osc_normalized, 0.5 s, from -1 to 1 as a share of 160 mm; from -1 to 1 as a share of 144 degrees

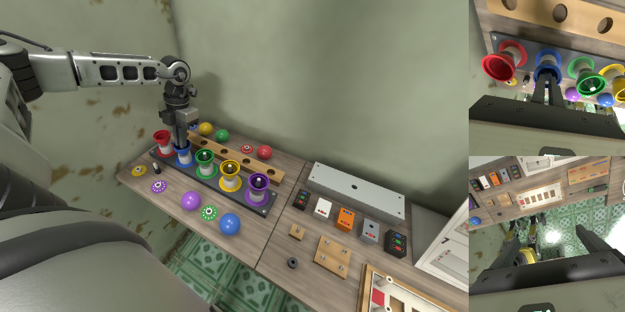R 265 -305 1211, 0 0 -100, 0 -100 0, 110. L 387 425 922, -18 0 -98, 0 -100 0, 9. Base. Head 33 46. Camera 108 44 1314, 58 38 -72, 55 -84 0

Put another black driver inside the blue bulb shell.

[0.000, 0.000, 0.000, 0.000, 0.000, 0.000, -1.00, -0.001, -0.003, -0.012, 0.000, 0.000, 0.000, 0.89, 0.000, 0.000, 0.000, 0.000, 0.000]
